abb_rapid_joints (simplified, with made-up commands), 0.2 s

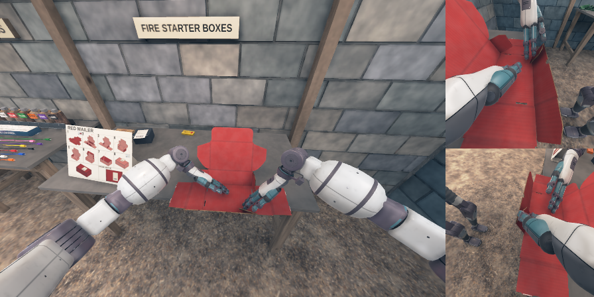R joints 69 46 -58 104 83 -89 -26, 563 -183 840, -33 -31 -89, 10 93 -36, 36, tips 73 128 92, 38 178 118, 7 190 125. L joints 58 37 -41 90 85 -87 -22, 609 143 804, -52 -3 -86, -36 91 19, 35, tips 72 -128 92, 38 -178 120, 7 -190 125. Torso joints 480. Base. Camera 199 8 1455, 78 7 -62, 10 -100 0
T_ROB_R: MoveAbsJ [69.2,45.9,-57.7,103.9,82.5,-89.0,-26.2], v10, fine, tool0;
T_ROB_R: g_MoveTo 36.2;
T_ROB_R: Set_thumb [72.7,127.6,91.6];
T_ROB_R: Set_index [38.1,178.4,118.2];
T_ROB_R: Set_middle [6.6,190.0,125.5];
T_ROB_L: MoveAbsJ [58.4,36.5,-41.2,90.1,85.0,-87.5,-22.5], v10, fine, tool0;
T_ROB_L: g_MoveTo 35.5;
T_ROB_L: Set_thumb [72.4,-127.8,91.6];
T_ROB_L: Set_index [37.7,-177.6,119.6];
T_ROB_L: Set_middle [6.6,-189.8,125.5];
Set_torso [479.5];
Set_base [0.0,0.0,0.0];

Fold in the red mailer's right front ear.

T_ROB_R: MoveAbsJ [68.6,47.5,-56.7,104.7,82.7,-87.9,-23.8], v60, fine, tool0;
T_ROB_R: Set_thumb [72.5,127.6,91.7];
T_ROB_R: Set_index [38.9,178.8,117.9];
T_ROB_R: Set_middle [6.4,190.0,125.3];
T_ROB_L: MoveAbsJ [60.8,35.3,-45.0,87.6,82.2,-92.1,-18.2], v80, fine, tool0;
T_ROB_L: g_MoveTo 20.8;
T_ROB_L: Set_thumb [73.2,-127.5,91.7];
T_ROB_L: Set_middle [-8.4,-157.5,149.7];
Set_torso [478.5];
Set_base [0.0,-0.1,0.0];
